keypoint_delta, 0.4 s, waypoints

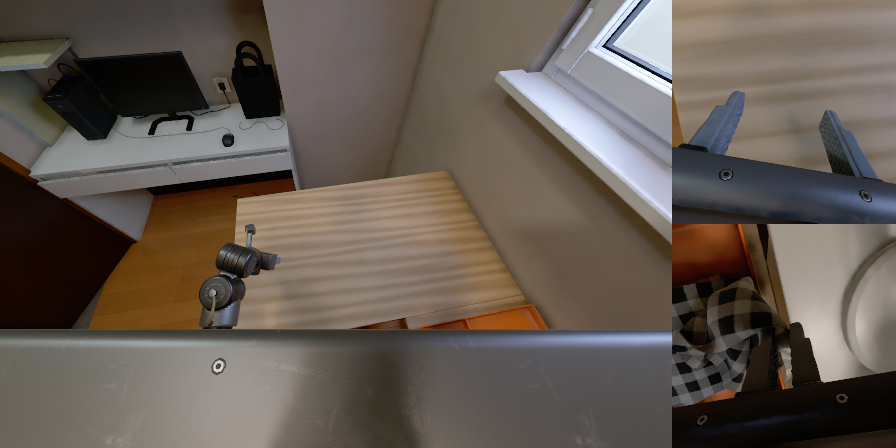R 612 740 -155, 18 98 -11, 18 -14 -97, 12. L -234 699 300, 3 91 42, 98 5 -18, 70. Base. Head 0 58. Camera 845, 0 85 53, 100 0 0

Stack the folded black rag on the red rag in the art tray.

R507515487491501498489503506 L499500500501501499501501499 B500500500
